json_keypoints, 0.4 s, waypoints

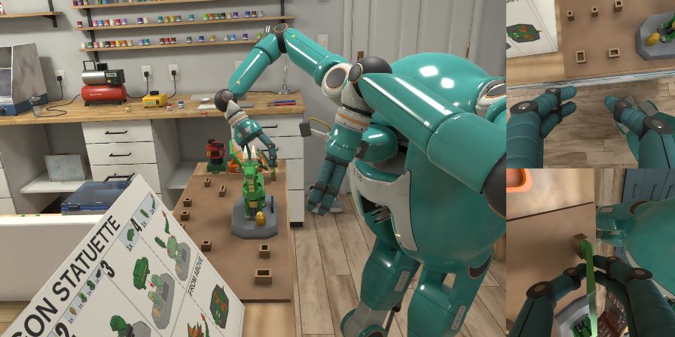R 228 -358 942, -29 56 -78, -71 42 56, 2, tips 0 -10 146, 12 9 147, -12 9 147. L 372 104 1042, 35 -13 -93, -61 -78 -12, 36, tips 0 27 145, 12 -26 147, -12 -26 147. Base. Camera 776 667 1372, -41 -84 -36, -89 45 -5
{"right": {"points": [262.3, -425.2, 1035.5, 235.7, -362.4, 936.2, 220.3, -353.4, 948.3], "thumb": [0.0, -10.0, 145.8], "index": [11.5, 8.6, 146.6], "middle": [-11.5, 8.7, 146.8]}, "left": {"points": [330.1, 120.3, 1152.8, 354.9, 82.5, 1038.3, 389.1, 125.8, 1044.8], "thumb": [0.0, 26.6, 145.5], "index": [11.5, -26.0, 146.6], "middle": [-11.5, -26.2, 146.8]}, "base": [0.0, 0.0, 0.000]}

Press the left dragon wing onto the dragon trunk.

{"right": {"points": [262.3, -424.9, 1046.3, 235.7, -362.1, 947.1, 221.3, -353.7, 958.3], "thumb": [0.0, 20.5, 126.9], "index": [11.5, -14.9, 134.4], "middle": [-11.5, -11.6, 135.5]}, "left": {"points": [330.1, 120.3, 1152.8, 354.9, 82.3, 1038.2, 389.2, 125.9, 1044.8], "thumb": [0.0, 26.9, 145.5], "index": [11.5, -25.8, 146.6], "middle": [-11.5, -26.2, 146.7]}, "base": [-0.1, 0.1, 0.000]}
